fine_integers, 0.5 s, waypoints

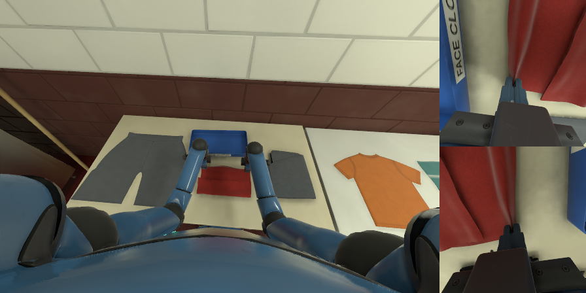R 489 -127 847, 1 0 -100, 100 0 1, 4. L 490 128 847, 0 -1 -100, -100 0 0, 4. Base. Camera 103 6 1646, 56 4 -83, 8 -100 0
48942,-12711,84741,22215,22180,81,413,49026,12833,84697,22176,-22213,112,414,0,0,0

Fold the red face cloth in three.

46948,-12863,87741,22220,22185,34,0,46534,12643,87697,22175,-22204,-53,0,41,33,-5
